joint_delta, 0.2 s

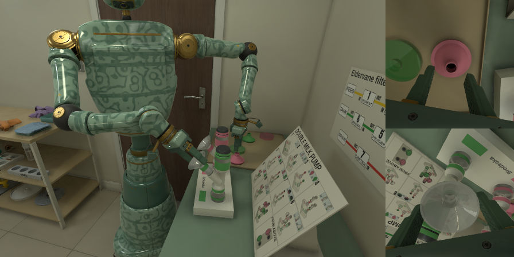R joints 47 2 -71 82 59 -59 150, 431 181 994, 24 67 -70, -84 -22 -50, 79. L joints 10 90 -63 113 -131 48 69, 205 467 886, -2 0 -100, 71 -70 -1, 46. Torso joints 465. Base. Camera 976 12 1366, -88 25 -40, 27 96 0

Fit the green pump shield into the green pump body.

R498484498470496516484494 B500500500
